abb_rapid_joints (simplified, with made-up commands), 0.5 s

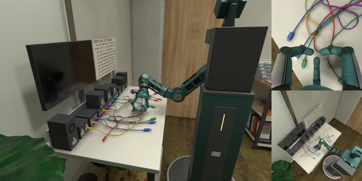R joints -92 36 85 71 -110 99, -96 470 53, -45 10 -89, 84 38 -38, 20, tips 0 -18 135, 16 9 134, -16 9 134. Torso joints 547. Base. Camera -964 286 535, 91 22 -35, 23 -97 -1
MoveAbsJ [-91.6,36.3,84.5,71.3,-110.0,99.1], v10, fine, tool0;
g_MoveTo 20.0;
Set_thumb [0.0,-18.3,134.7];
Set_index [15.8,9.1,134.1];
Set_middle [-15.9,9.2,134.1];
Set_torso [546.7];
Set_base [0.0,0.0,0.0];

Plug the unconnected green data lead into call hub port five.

MoveAbsJ [-94.3,25.5,108.1,57.4,-110.4,79.8], v200, fine, tool0;
g_MoveTo 20.8;
Set_thumb [0.0,-18.7,136.4];
Set_index [16.0,9.8,136.7];
Set_middle [-16.1,9.8,136.6];
Set_base [-0.2,0.0,0.0];
